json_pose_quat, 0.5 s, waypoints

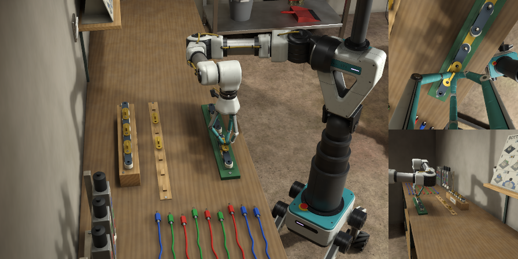R 468 -256 72, 0 0 -100, -69 72 0, 1, tips 0 -11 199, 5 3 198, -4 3 198. Base. Camera 1627 476 1185, -63 -48 -61, -60 80 0
{"arm": {"position": [0.468, -0.256, 0.072], "rotation": [0.000, 0.372, -0.928, 0.000], "gripper": 0.001, "thumb": [0.000, -0.011, 0.199], "index": [0.005, 0.003, 0.198], "middle": [-0.004, 0.003, 0.198]}, "base": [0.000, 0.000, 0.000]}

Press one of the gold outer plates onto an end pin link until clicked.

{"arm": {"position": [0.469, -0.255, 0.067], "rotation": [0.001, 0.365, -0.931, -0.001], "gripper": 0.009, "thumb": [0.000, 0.006, 0.193], "index": [-0.006, -0.010, 0.192], "middle": [0.009, -0.012, 0.190]}}
